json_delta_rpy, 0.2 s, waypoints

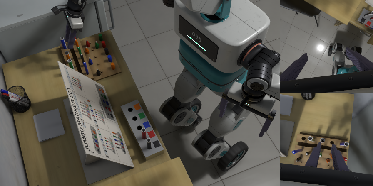R 452 -483 144, 33 -10 -94, -29 -96 0, 34. L 249 330 306, 0 0 -100, 33 -94 0, 128. Base. Camera 820 625 1398, -30 -46 -84, -79 61 -6

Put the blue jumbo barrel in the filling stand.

{"right": {"position": {"x": -0.5, "y": -49.7, "z": -4.1}, "rotation": {"roll": -0.4, "pitch": -0.3, "yaw": -0.5}}, "left": {"position": {"x": 0.1, "y": 0.0, "z": -0.1}}, "base": {"forward": 0.0, "left": 0.1, "turn_left": 0.0}}
